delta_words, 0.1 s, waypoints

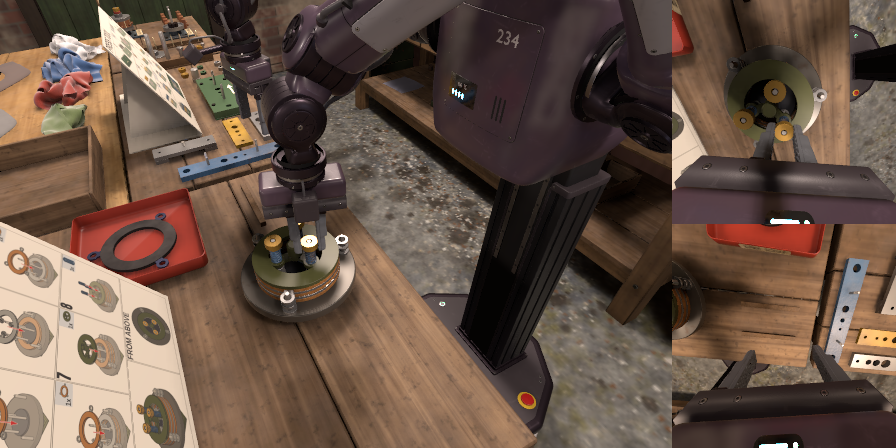R -176 365 729, 0 100 -1, -60 1 80, 80. L -59 417 430, 0 100 0, 99 0 16, 24. Base. Camera 537, -3 66 75, 100 5 0

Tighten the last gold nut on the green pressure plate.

R right 0 tipaway 0 open 1 L right 0 cw 1 open 16 B500500500
